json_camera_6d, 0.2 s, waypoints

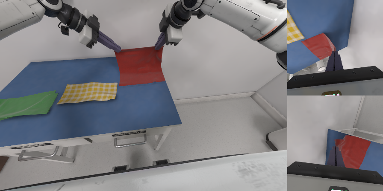R 72 -255 505, -25 7 97, 10 99 -4, 2. L -131 -236 494, 59 16 79, -11 -95 28, 2. Base. Head -7 52. Camera 1148, 0 -62 -78
{"right": {"position": [0.072, -0.255, 0.505], "rotation": [0.963, -0.083, 0.257, 0.097, 0.994, -0.044], "gripper": 0.002}, "left": {"position": [-0.131, -0.236, 0.494], "rotation": [-0.798, 0.254, 0.546, -0.111, -0.953, 0.282], "gripper": 0.002}, "base": [0.000, 0.000, 0.000], "head": [-0.121, 0.900]}

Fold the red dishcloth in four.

{"right": {"position": [0.071, -0.255, 0.517], "rotation": [0.963, -0.083, 0.255, 0.096, 0.994, -0.042], "gripper": 0.003}, "left": {"position": [-0.132, -0.238, 0.506], "rotation": [-0.800, 0.254, 0.544, -0.112, -0.954, 0.280], "gripper": 0.003}, "base": [0.000, 0.000, 0.000], "head": [-0.119, 0.901]}
